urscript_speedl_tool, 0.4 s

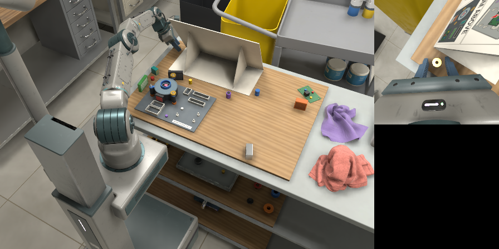R -85 1147 1488, 49 87 8, 15 0 -99, 42. Base. Camera 1180, -3 77 64, 100 3 0

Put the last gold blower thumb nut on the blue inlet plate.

speedl(in_tool([-0.003, 0.001, 0.004, 0.00, 0.00, 0.00]), a=5)
rq_move(221)
set_base([0.000, 0.000, 0.000])
